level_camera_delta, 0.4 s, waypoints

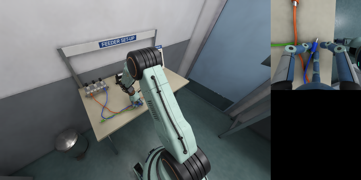R 36 665 479, 41 91 -4, 9 -9 -99, 24, tips 0 -21 146, 19 11 147, -14 10 144. Base. Camera 682, 0 71 70, 100 0 0

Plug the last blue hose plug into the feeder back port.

R500504500500500500494t500503501i492495500m497500502 B500500500
